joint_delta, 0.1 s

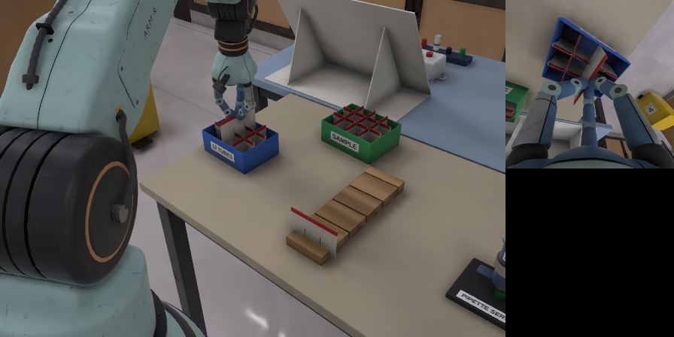R joints -33 55 71 1 46 -55, 522 360 104, 2 8 -100, 5 100 9, 0, tips 0 -12 146, 5 1 147, -5 1 147. Torso joints 308. Camera -101 -343 644, 55 59 -60, 70 -72 -6

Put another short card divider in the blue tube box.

R500510499500490499504t500510495i483491489m518491489
